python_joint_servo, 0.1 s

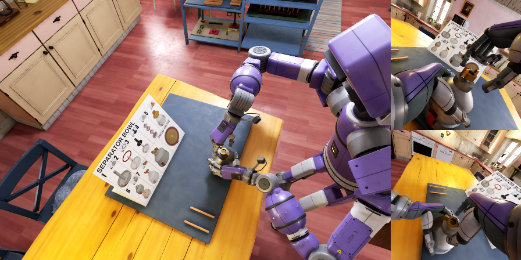R joints 100 41 -76 115 68 -67 44, 477 -22 1079, -6 11 -99, 84 55 1, 37, tips 15 11 124, 15 82 125, 7 43 74, -10 40 65. L joints 54 42 -63 122 1 -43 126, 480 -20 1003, 24 -86 -44, -96 -27 -1, 96, tips 16 12 123, 22 -106 124, 4 -101 126, -13 -102 122. Torso joints 482. Base. Camera 536 397 1874, 6 -55 -84, -100 2 -8
right.servo_j([1.753, 0.715, -1.326, 2.001, 1.184, -1.172, 0.772])
right.gripper.move(0.037)
right.move_thumb(0.015, 0.011, 0.124)
right.move_index(0.015, 0.082, 0.125)
right.move_middle(0.007, 0.043, 0.074)
right.move_ring(-0.010, 0.040, 0.065)
left.servo_j([0.949, 0.738, -1.098, 2.133, 0.022, -0.748, 2.198])
left.gripper.move(0.096)
left.move_thumb(0.016, 0.012, 0.123)
left.move_index(0.022, -0.106, 0.124)
left.move_middle(0.004, -0.101, 0.126)
left.move_ring(-0.013, -0.102, 0.122)
torso.move(0.482)
base.move(0.000, 0.000, 0.000)

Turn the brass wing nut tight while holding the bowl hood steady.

right.servo_j([1.749, 0.787, -1.307, 2.047, 1.226, -1.166, 0.725])
left.servo_j([0.953, 0.738, -1.101, 2.129, 0.033, -0.746, 2.198])
left.gripper.move(0.086)
left.move_thumb(0.015, -0.015, 0.127)
left.move_index(0.019, -0.090, 0.128)
left.move_middle(0.005, -0.090, 0.126)
left.move_ring(-0.012, -0.095, 0.123)
